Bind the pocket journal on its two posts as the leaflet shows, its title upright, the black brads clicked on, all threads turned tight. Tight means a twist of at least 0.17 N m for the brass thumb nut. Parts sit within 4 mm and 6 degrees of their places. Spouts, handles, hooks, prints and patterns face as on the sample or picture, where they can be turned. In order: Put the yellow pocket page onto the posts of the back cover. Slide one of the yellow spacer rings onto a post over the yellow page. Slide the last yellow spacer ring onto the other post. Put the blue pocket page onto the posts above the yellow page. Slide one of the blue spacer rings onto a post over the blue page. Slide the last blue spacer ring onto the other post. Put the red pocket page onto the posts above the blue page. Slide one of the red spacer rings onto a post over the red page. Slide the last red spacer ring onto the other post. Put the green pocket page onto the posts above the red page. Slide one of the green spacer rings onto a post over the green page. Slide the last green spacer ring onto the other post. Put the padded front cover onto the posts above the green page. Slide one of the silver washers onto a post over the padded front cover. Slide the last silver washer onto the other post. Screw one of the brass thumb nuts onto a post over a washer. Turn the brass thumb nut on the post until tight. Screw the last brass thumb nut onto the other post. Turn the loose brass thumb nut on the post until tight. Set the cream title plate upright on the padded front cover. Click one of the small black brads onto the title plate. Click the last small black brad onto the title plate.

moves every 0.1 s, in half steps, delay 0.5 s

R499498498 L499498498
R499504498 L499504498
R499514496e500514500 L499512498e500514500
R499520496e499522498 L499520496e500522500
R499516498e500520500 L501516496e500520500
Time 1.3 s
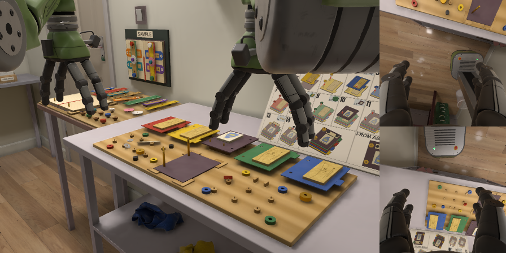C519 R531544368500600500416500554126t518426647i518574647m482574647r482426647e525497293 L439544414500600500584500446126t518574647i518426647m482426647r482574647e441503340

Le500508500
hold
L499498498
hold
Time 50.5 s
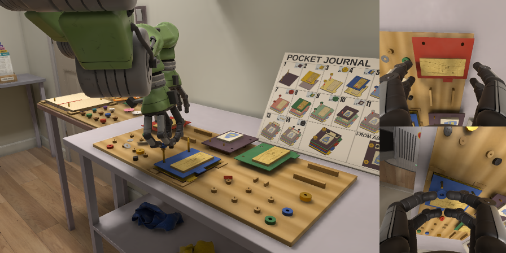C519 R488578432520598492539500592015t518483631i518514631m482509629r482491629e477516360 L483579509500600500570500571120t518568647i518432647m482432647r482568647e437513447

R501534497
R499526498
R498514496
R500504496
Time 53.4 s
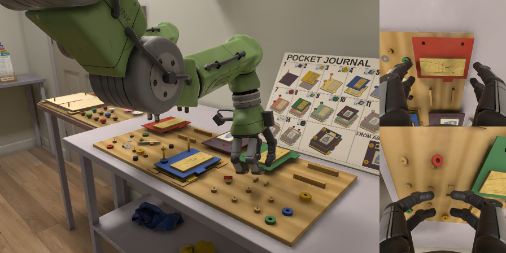C519 R542584406517598488557500582027t518478631i518522631m482521630r482479630e487518350 L483579509500600500570500571120t518568647i518432647m482432647r482568647e437513447

hold
hold
R507492492
R514484484
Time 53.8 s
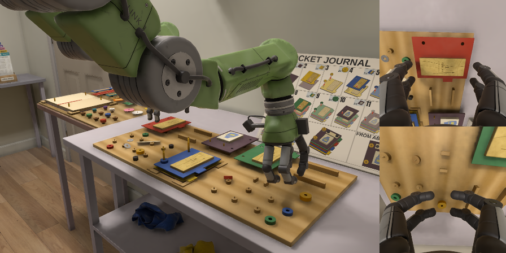C519 R556586399517598487561500579027t518478631i518522631m482521630r482479630e491518352 L483579509500600500570500571120t518568647i518432647m482432647r482568647e437513447

R518482479
R518484479
R512490484
hold
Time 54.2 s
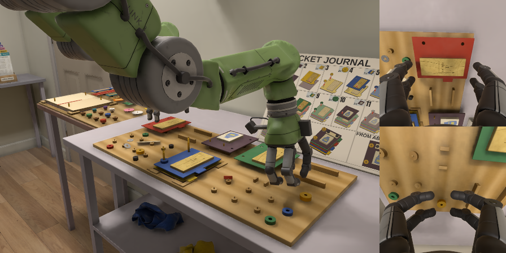C519 R557586399517598487561500579027t518478631i518522631m482521630r482479630e492519352 L483579509500600500570500571120t518568647i518432647m482432647r482568647e437513447

L499498498
hold
R498500496
R492502484500494500500
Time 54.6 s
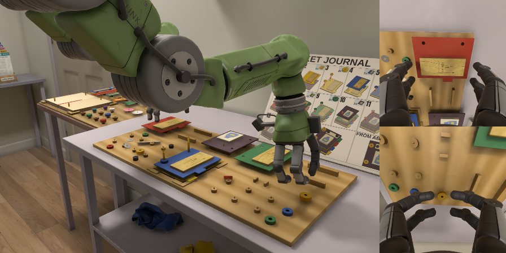C519 R560583395517598487561500579027t518478631i518522631m482521630r482479630e492518351 L483579509500600500570500571120t518568647i518432647m482432647r482568647e437513447

R485506467499484498500
R474510448499476498500
R468512436500470500500
R471512441500472500500e453498459 Le502500504
R479508457499480498500
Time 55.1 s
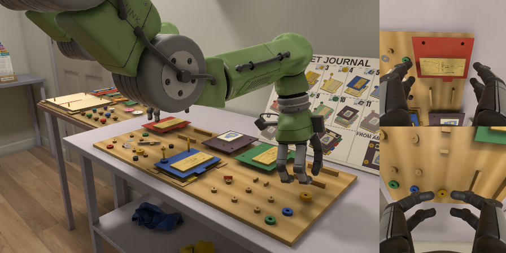C519 R561583394517598487561500579027t518478631i518522631m482521630r482479630e492518351 L483579509500600500570500571120t518568647i518432647m482432647r482568647e437513447

R489504476497490499500
hold
hold
R500500500500500500500
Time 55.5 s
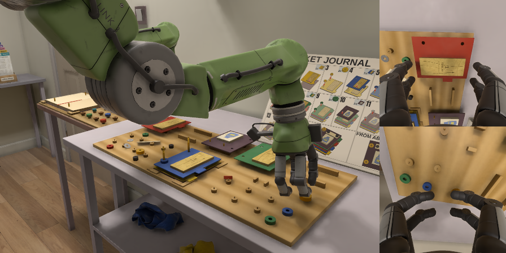C519 R556585385520598490548500588027t518478631i518522631m482521630r482479630e484520342 L483579509500600500570500571120t518568647i518432647m482432647r482568647e437513447

R499502498
R499518498
R499532498503500501500
R499532498
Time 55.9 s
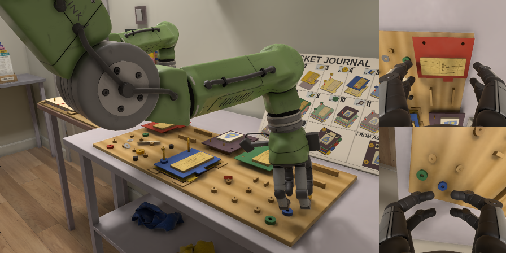C519 R554586379521597491539500592027t518478631i518522631m482521630r482479630e479519338 L483579509500600500570500571120t518568647i518432647m482432647r482568647e437514447

R502522499
hold
R497502499
hold
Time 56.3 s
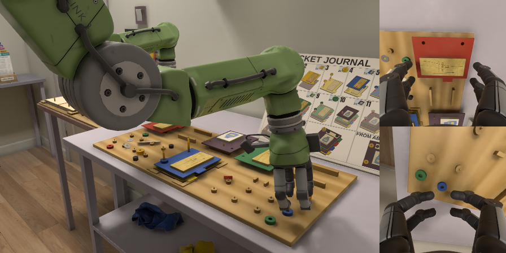C519 R554587379521597491539500592027t518478631i518522631m482521630r482479630e479519339 L483579509500600500570500571120t518568647i518432647m482432647r482568647e437514447

hold
R498500496
R498500496
hold
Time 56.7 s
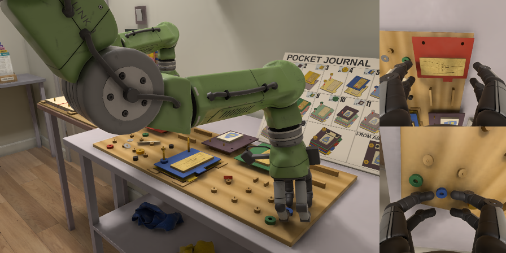C519 R554593379520598492539500592027t518478631i518522631m482521630r482479630e480520339 L483579509500600500570500571120t518568647i518432647m482432647r482568647e437514447

hold
R496498497t500507499i500494499m500495500r500505500
hold
Rt500505500r500505500
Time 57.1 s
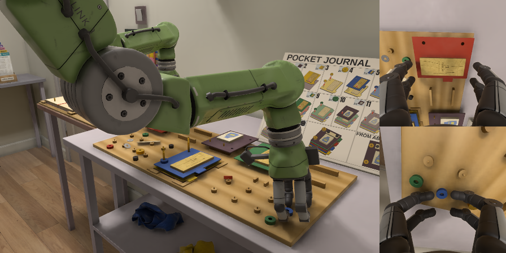C519 R554593379521598492539499592027t518478631i518522631m482521630r482479630e479520339 L483579509500600500570500571120t518568647i518432647m482432647r482568647e437514447

Rt500502500i500495500m500495500r500505500
Rt500497500i500500501r500505500
Rt500499499i500497499m500498499r500502499
R499498498
R500494500t500503499i500496498m500498499r500502499
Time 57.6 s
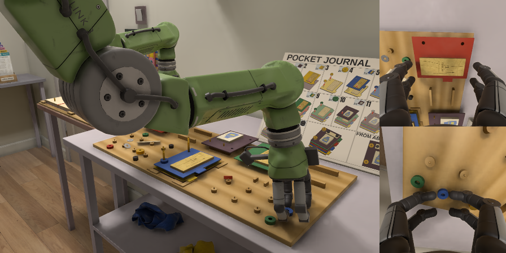C519 R553593379521598492539499592018t518484630i518518631m482518630r482482631e479520338 L483579509500600500570500571120t518568647i518432647m482432647r482568647e437514447

R497486504
R491478509
R481472524i500496499
R467468545
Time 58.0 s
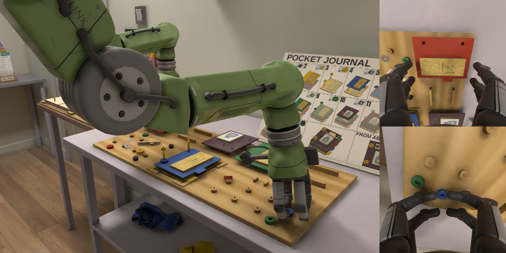C519 R553593379521598492539499592016t518483630i518516631m482514630r482487630e479520339 L483579509500600500570500571120t518568647i518432647m482432647r482568647e437514447

R454468566
R445470579
R438472588
R436476589
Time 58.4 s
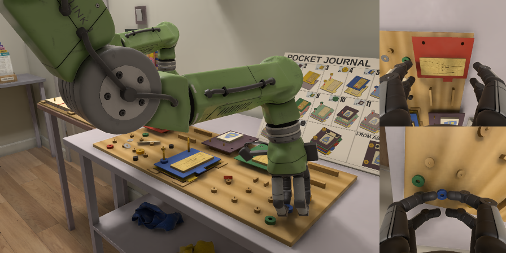C519 R553590380521598492539499592015t518484630i518515630m482512629r482489629e479520338 L483579509500600500570500571120t518568647i518432647m482432647r482568647e437514447

R435478590
R435480591
R435480591
R437482590
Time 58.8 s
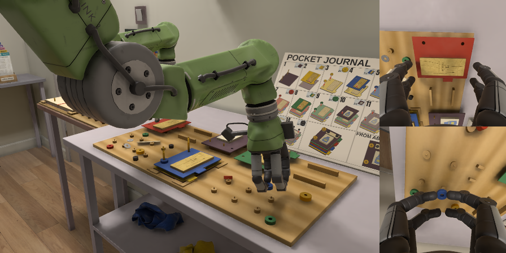C519 R544584393521597492539499592015t518484630i518514631m482512629r482489629e480519340 L483579509500600500570500571120t518568647i518432647m482432647r482568647e437514447

R435484591
R435484591e503476573 Le501500502
R439484585
R447486574
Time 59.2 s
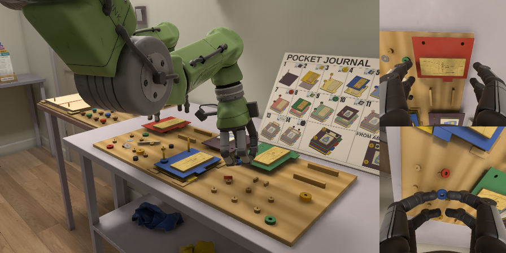C519 R531579412521597491539500592015t518484630i518514631m482512629r482489629e483518348 L483579509500600500570500571120t518568647i518432647m482432647r482568647e437514447

R457490559
R468492542
R481496524
R493496508
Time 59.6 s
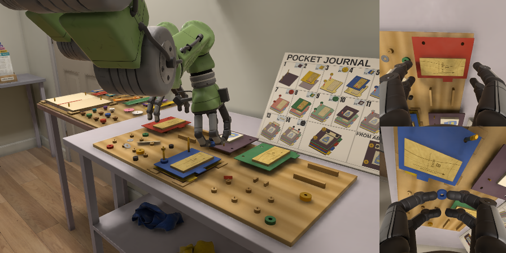C519 R517576432521597491539500592015t518484630i518514631m482512629r482489629e484515362 L483579509500600500570500571120t518568647i518432647m482432647r482568647e437514447

hold
hold
hold
hold
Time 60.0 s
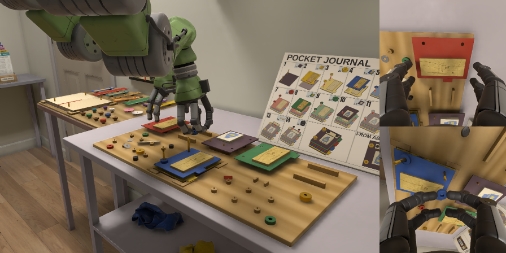C519 R507574445521597491539500592015t518484630i518514631m482512629r482489629e483511374 L483579509500600500570500571120t518568647i518432647m482432647r482568647e437514447

R490508503 L499512498
R481516508499500498500 L500526496
R485516506 L500528496
R494512501 L498522496
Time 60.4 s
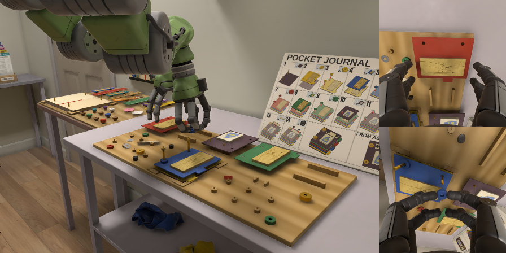C519 R507573447521598492539500592015t518484630i518514631m482512629r482489629e483511375 L483579509500600500570500571120t518568647i518432647m482432647r482568647e437514447

R499508498501500502500 L499518498
R500508496 L501516497
R502508495
R503508496
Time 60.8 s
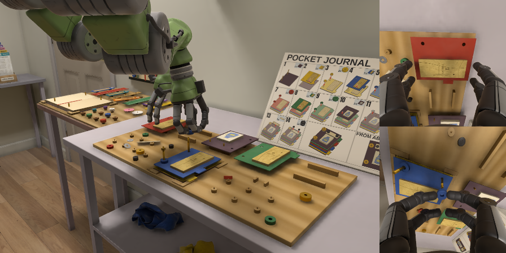C519 R505575448521597491539500592015t518484630i518514631m482512629r482489629e482511376 L483582509500600500570500571120t518568647i518432647m482432647r482568647e437514447

R501514497
R499524498
R499534498
R501536497
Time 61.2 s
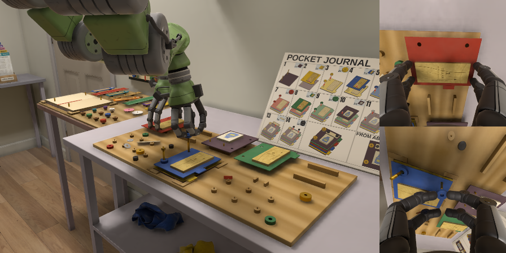C519 R504578448521597491539500592015t518484630i518514631m482512629r482489629e482511377 L483587509500600500570500571120t518568647i518432647m482432647r482568647e437514447

R500530496
R501518497
hold
R499502498
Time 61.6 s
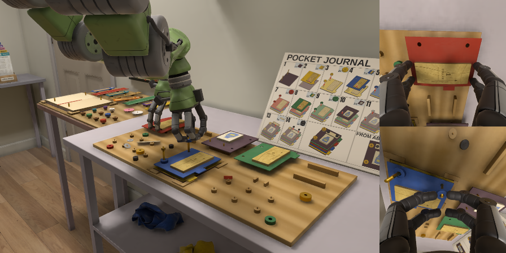C519 R504581448521597491539500592015t518484630i518514631m482512629r482489629e482512377 L483587509500600500570500571120t518568647i518432647m482432647r482568647e437514447

hold
hold
R501496497t500502499i500497498 Lt500497500i500502500m500503500r500497500
Rt500501500i500499500 Lt500495500i500504500m500505500r500495500
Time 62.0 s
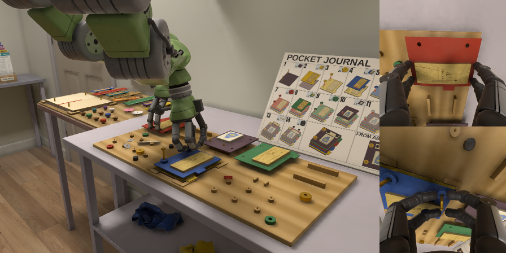C519 R504588448521597491539500592015t518484630i518514631m482512629r482489629e482513378 L483587509500600500570500571121t518568647i518432647m482432647r482568647e437514447

R501496497t500499500i500501500m500501500r500499500 Li500504500m500505500r500495500
R500492496t500498500i500502500m500502500r500498500 Lt500497500i500504500m500505500r500495500
R500478496500498500500t500497500i500503500m500503500r500497500 Lt500498500i500504500m500500499r500499500
R502464495500496500500t500494500i500507500m500508501r500491501 Lt500501500i500504500m500499500
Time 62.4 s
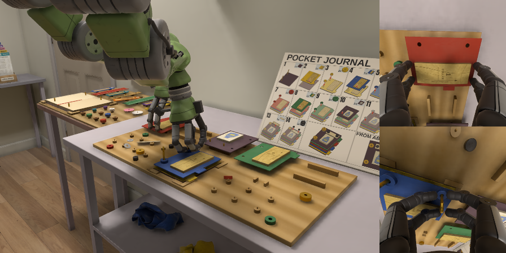C519 R504588448521597491539500592015t518484630i518514631m482512629r482489629e482514378 L483587509500600500570500571121t518568647i518432647m482432647r482568647e437514447

R505452488500484500500t500496500m500508501 Lt500500501i500502500m500504501r500496501
R510446481499466498500t500498500m500506501r500493501
R516452471499446498500 L500498496t500499500
R520464462499432498500 Li500502501
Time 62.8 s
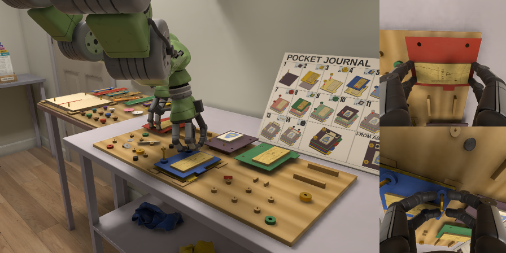C519 R504587448521597491539500592016t518483631i518515631m482512629r482488629e482513378 L483587509500600500570500571112t518563647i518436647m482437646r482563647e437514447

R525478457498422496500 L498494496
R528486455500418496500 L500490496
R528492455501416497500 L504482486
R527494456501416497500 L510476472501500502500
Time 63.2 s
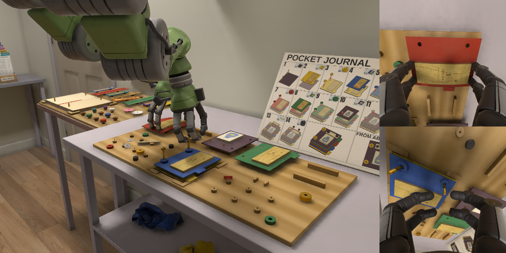C519 R505578446522597494527500596027t518478631i518521631m482520630r482480630e482513373 L483587509500600500570500571111t518564647i518437646m482437646r482563647e437514447

R527498456501416497500 L520470448
R528500455501416497500 L528466426
R528502455503416496500 L534466407
R527502456504416498500 L540468397
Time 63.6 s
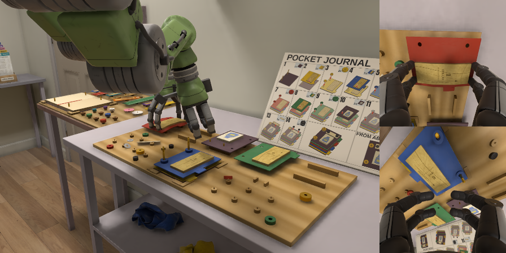C519 R510573439524597507473500596028t518478631i518522631m482521630r482478630e481515358 L483586509500600500570500571111t518564647i518437647m482437646r482563647e437514447

R527504458502418499500 L542470391
R528506460502416499500 L542472389
R527508458502416499500 L542476389
R528506460502416499500 L543480391
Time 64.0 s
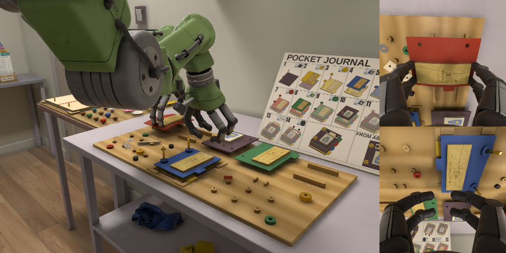C519 R516572430516597521422500563028t518478631i518522631m482521630r482478630e480516344 L487581499500600501570500571111t518564647i518437647m482437646r482563647e436517440

R528506460502416499500e521476518 L543482389e506502481
R528508460503416501500 L543486389
R526510459503416501500 L539492400
R527508461503416501500 L532500412
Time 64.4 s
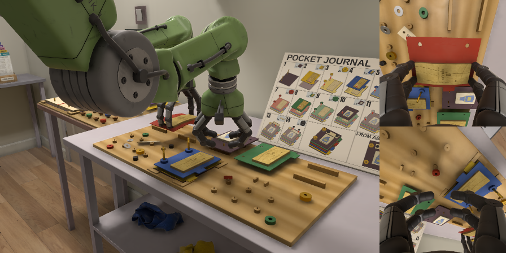C519 R522573422501596528400499507028t518478631i518522631m482521630r482478630e479516339 L496574477500600501570499571111t518564647i518437647m482437646r482563647e435520429

R527508461501416502500 L522508439
R526510463501414502500 L512516464
R526510463500414500500 L505512484
R524510464500416500500
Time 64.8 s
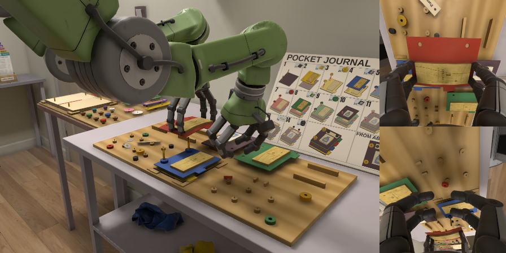C519 R527575413484595526414499448028t518478631i518522631m482521630r482478630e483512343 L505570454500600501570500571111t518564647i518437647m482437646r482563647e436521421

R522510465501422502500 L499498498499502498500
R518508470501432502500
R513506477500450500500 L497498499
R508504485500464500500
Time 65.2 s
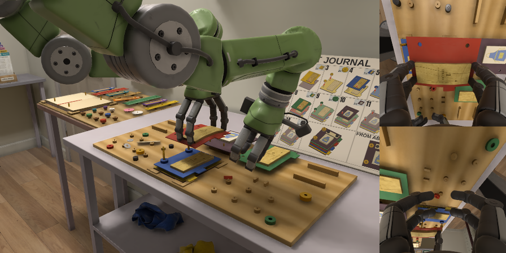C519 R533577404470594513460500408028t518478631i518522631m482521630r482478630e492509349 L510572440499600501570500571111t518564647i518437647m482437646r482563647e438521417

R504502491
R498500496499494498500
hold
R498498501
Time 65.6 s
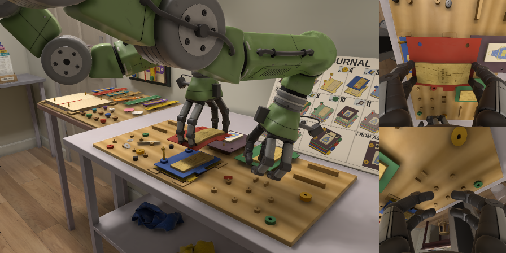C519 R538579397466594495515500401028t518478631i518522631m482521630r482478630e499505354 L511573439500600500571500571111t518564647i518437647m482437646r482563647e438521417

hold
hold
hold
R496500500 L496500502
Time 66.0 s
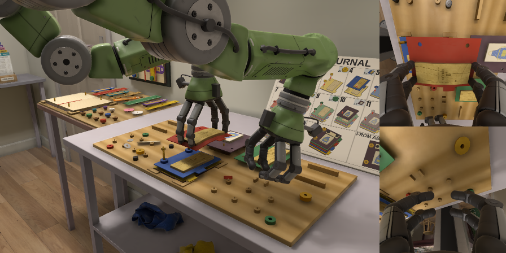C519 R540580395467594490531500405028t518478631i518522631m482521630r482478630e500503355 L511573439500600500571500571111t518564647i518437647m482437646r482563647e437521417

hold
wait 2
L494498494
L487496489
L479496482
